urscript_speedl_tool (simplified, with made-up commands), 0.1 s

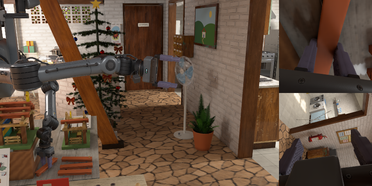R 134 194 1063, 96 10 -25, 7 -99 -13, 94. L -591 870 1600, 0 100 -1, 96 0 -28, 33. Base. Camera 1692, 0 25 97, 100 1 0

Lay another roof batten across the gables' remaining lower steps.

right: speedl(in_tool([0.000, 0.000, 0.000, 0.00, 0.00, 0.00]), a=5)
right: rq_move(0)
left: speedl(in_tool([0.000, -0.001, -0.069, 0.00, 0.00, 0.00]), a=5)
left: rq_move(255)
set_base([0.000, 0.000, 0.00])
